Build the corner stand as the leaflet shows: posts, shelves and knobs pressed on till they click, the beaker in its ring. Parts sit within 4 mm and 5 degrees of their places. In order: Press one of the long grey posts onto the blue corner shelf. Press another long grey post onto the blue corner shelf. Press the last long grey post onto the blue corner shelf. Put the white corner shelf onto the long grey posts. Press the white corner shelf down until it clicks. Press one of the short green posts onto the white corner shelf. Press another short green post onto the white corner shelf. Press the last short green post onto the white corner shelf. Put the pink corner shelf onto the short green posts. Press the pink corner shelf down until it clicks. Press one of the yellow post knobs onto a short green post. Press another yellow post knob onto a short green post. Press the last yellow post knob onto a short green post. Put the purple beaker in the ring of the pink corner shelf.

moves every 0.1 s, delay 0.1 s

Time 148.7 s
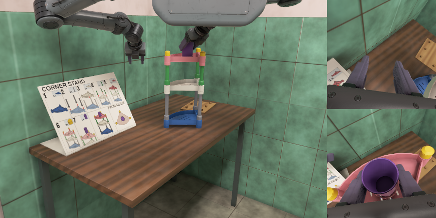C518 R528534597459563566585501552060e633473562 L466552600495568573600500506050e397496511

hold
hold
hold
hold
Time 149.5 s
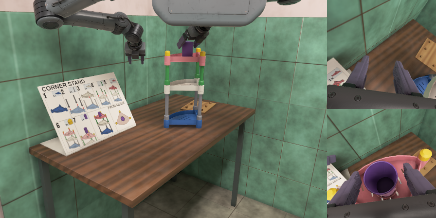C518 R529529597459563566585501552086e633471562 L466552600495568573600500506050e397496511

R512454497
R527469494499501499500
R541490491
R547510493499502499500
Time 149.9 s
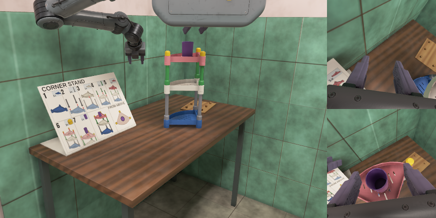C518 R538514595460564565586501552086e637459560 L466552600495568573600500506050e397496511

R548522498499504499500
R548526504499509500500
R548527508500515500500e524513477
R547528511500518499500e515510484
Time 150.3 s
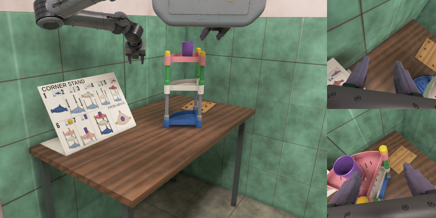C518 R559523595467566568591501542086e656466547 L466552600495568573600500506050e397496511

R547527513499519499500e512511486
R545525512499518500500e511510486
R541522510500516500500
R535517507500512499500
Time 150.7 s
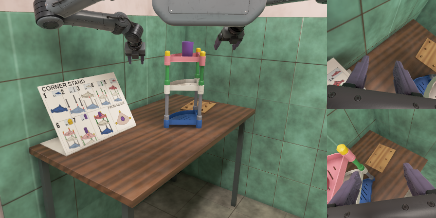C518 R579535601487566574599501516086e662471540 L466553600495568573600500506050e397496511

R528511505500507499500
R516506503500503500500
R505502501500501500500
hold
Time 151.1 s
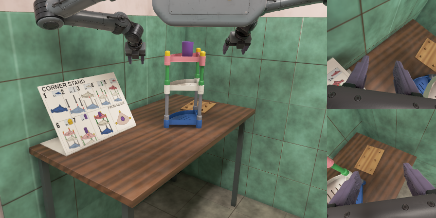C518 R589539603495566575600500507086e666473534 L466552600495568573600500506050e397496511

hold
hold
hold
hold
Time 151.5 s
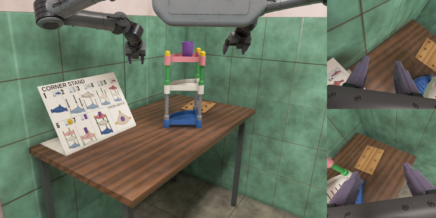C518 R589539603495566575600500507086e666473534 L466552600495568573600500506050e397496511

hold
hold
hold
hold
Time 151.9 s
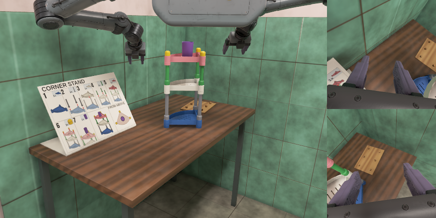C518 R589539603495566575600500507086e666473534 L466552600495568573600500506050e397496511

done
